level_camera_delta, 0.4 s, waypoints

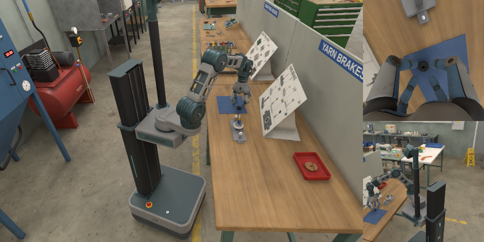R 341 776 1184, 0 100 0, -37 0 93, 46, tips 0 -32 157, 32 0 158, 0 33 158, -33 0 157. Base. Camera 827, -3 61 79, 100 4 0

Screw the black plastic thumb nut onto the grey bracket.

R501529501500500500490t500505499i491500497m500491497r508500497
